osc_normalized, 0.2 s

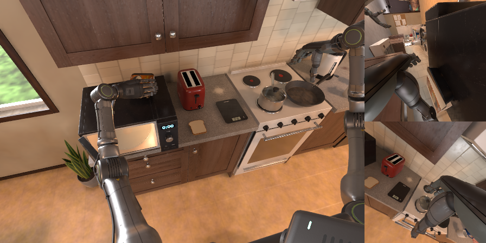R 688 -497 1436, 0 0 -100, 100 0 0, 114, tips 18 -13 147, 25 124 148, 5 125 149, -15 125 145, -33 123 122. L 943 236 1268, 84 -16 -51, 21 98 4, 114, tips 18 39 128, 25 -151 129, 5 -151 130, -15 -151 126, -36 -147 102. Camera 118 207 1952, 62 -16 -77, -25 -97 0

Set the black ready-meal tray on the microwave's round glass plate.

[0.000, 0.000, 0.000, 0.000, 0.000, 0.000, -1.00, 0.000, 0.000, 0.000, 0.000, 0.000, 0.000, 0.000, 0.000, 0.000, 0.000, 0.000, 0.000, 0.000, 0.000, 0.000, -0.002, 0.012, -0.002, 0.000, 0.000, 0.000, -1.00, 0.000, 0.000, 0.000, 0.000, 0.000, 0.000, 0.000, 0.000, 0.000, 0.000, 0.000, 0.000, 0.000, 0.000, 0.000]
